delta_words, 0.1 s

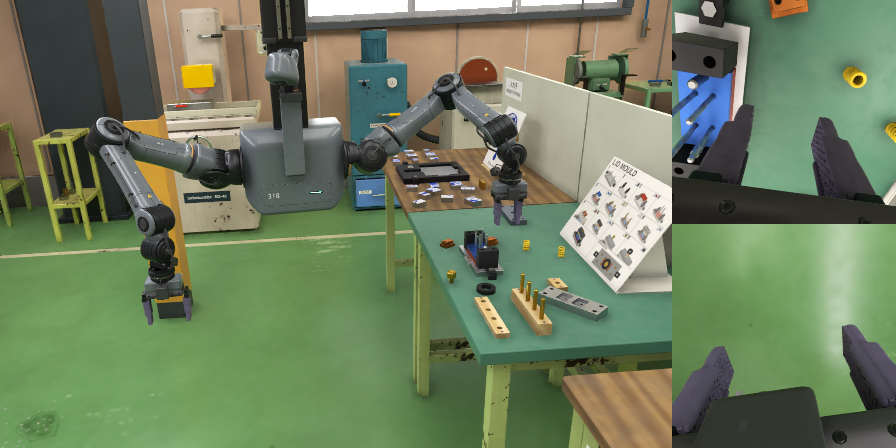R -501 792 1380, 0 100 0, -99 0 -14, 94. L 496 635 1617, 0 100 -1, 100 0 6, 50. Base. Camera 1574, -2 36 93, 100 4 0

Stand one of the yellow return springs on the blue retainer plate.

L right 42 down 20 away 20 tipaway 0 close 11 B500500500
